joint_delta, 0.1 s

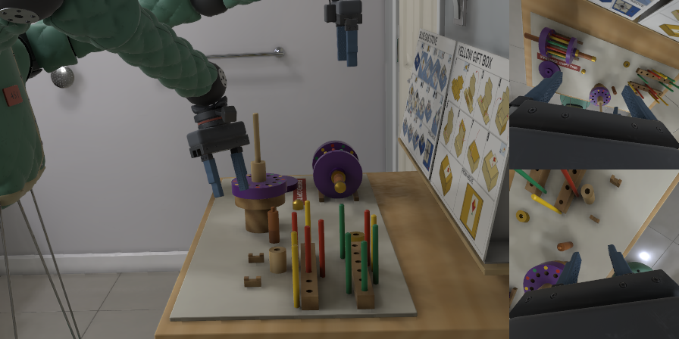R joints 125 53 -134 130 -101 76 -54, 631 -306 136, 19 -25 -95, -80 -61 0, 51. L joints 105 10 -91 68 -78 97 -121, 894 -109 352, 0 0 -100, 0 -100 0, 110. Torso joints 617. Camera 645 -1591 509, 3 97 -26, 100 -4 -5

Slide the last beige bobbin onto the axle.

R459579542447541487329500 L499500500498500500499500
